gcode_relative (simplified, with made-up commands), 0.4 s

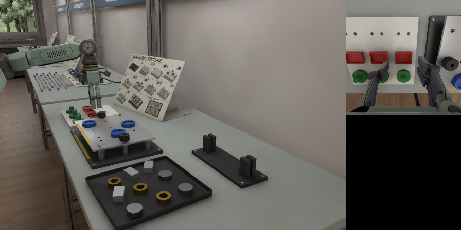R 688 183 954, 0 0 -100, -18 -98 0, 69. Base. Camera 179 -1015 1305, 59 74 -31, 78 -63 0

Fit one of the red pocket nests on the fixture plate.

G91 G1 X-0.7 Y0.3 Z-4.3 A-0.2 B0.2 C0.5 S69.2
